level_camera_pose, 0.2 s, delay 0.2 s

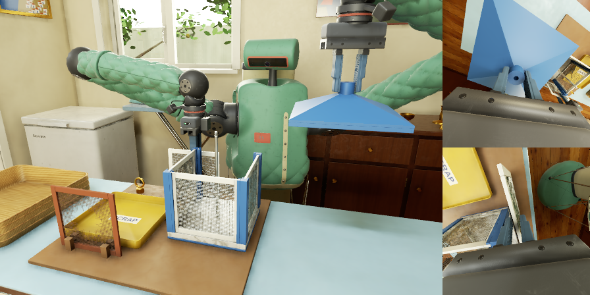R -80 297 872, 0 100 0, 28 0 96, 17. L 259 70 630, 0 100 0, -100 0 4, 31. Camera 455, 0 30 95, 100 1 0
R480574468500600500528500596017 L565517408500600500400500504031

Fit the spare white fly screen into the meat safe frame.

R480574468500600500528500596000 L565517408500600500400500504000
